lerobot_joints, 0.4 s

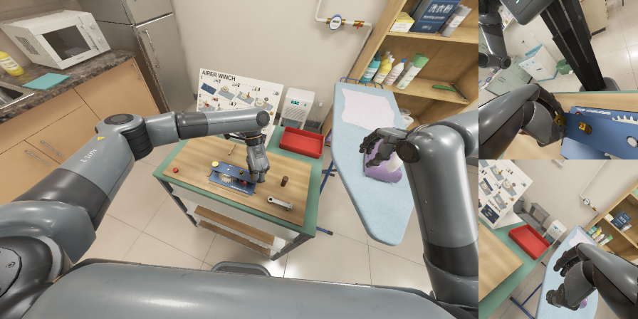R joints -1 42 14 138 36 -99 30, 461 -367 232, 0 1 -100, 99 -17 0, 38, tips 17 19 124, 26 74 125, 6 74 125, -13 40 67. L joints 72 31 -75 85 115 -83 -91, 463 -25 76, 0 1 -100, 90 43 0, 18, tips 17 -30 123, 25 -65 124, 6 -64 124, -13 -42 57. Torso joints 727. Camera 125 4 615, 61 5 -79, 8 -100 0
{"right_j1.pos": -1.1, "right_j2.pos": 41.6, "right_j3.pos": 13.7, "right_j4.pos": 138.4, "right_j5.pos": 36.4, "right_j6.pos": -99.3, "right_j7.pos": 29.7, "right_grip.pos": 40, "right_thumb_x.pos": 17.2, "right_thumb_y.pos": 19.4, "right_thumb_z.pos": 123.7, "right_index_x.pos": 26.0, "right_index_y.pos": 74.1, "right_index_z.pos": 125.1, "right_middle_x.pos": 5.6, "right_middle_y.pos": 73.9, "right_middle_z.pos": 124.8, "right_ring_x.pos": -13.1, "right_ring_y.pos": 40.3, "right_ring_z.pos": 66.8, "left_j1.pos": 72.0, "left_j2.pos": 30.6, "left_j3.pos": -75.1, "left_j4.pos": 84.6, "left_j5.pos": 115.2, "left_j6.pos": -82.7, "left_j7.pos": -91.5, "left_grip.pos": 19, "left_thumb_x.pos": 17.2, "left_thumb_y.pos": -29.9, "left_thumb_z.pos": 123.2, "left_index_x.pos": 25.1, "left_index_y.pos": -64.6, "left_index_z.pos": 124.0, "left_middle_x.pos": 5.6, "left_middle_y.pos": -64.4, "left_middle_z.pos": 124.0, "left_ring_x.pos": -13.5, "left_ring_y.pos": -42.1, "left_ring_z.pos": 57.1, "t1.pos": 727.4}

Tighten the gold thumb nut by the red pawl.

{"right_j1.pos": -1.1, "right_j2.pos": 41.6, "right_j3.pos": 13.6, "right_j4.pos": 138.5, "right_j5.pos": 36.4, "right_j6.pos": -99.3, "right_j7.pos": 29.8, "right_grip.pos": 40, "right_thumb_x.pos": 17.2, "right_thumb_y.pos": 19.3, "right_thumb_z.pos": 123.7, "right_index_x.pos": 25.8, "right_index_y.pos": 74.2, "right_index_z.pos": 125.1, "right_middle_x.pos": 5.6, "right_middle_y.pos": 73.9, "right_middle_z.pos": 124.7, "right_ring_x.pos": -13.2, "right_ring_y.pos": 40.6, "right_ring_z.pos": 66.8, "left_j1.pos": 72.0, "left_j2.pos": 30.6, "left_j3.pos": -75.1, "left_j4.pos": 84.8, "left_j5.pos": 115.1, "left_j6.pos": -82.6, "left_j7.pos": -91.2, "left_grip.pos": 4, "left_thumb_x.pos": 16.7, "left_thumb_y.pos": -32.6, "left_thumb_z.pos": 123.1, "left_index_x.pos": 25.1, "left_index_y.pos": -63.3, "left_index_z.pos": 124.0, "left_middle_x.pos": 5.6, "left_middle_y.pos": -62.4, "left_middle_z.pos": 124.1, "left_ring_x.pos": -13.6, "left_ring_y.pos": -41.9, "left_ring_z.pos": 57.4, "t1.pos": 727.4}
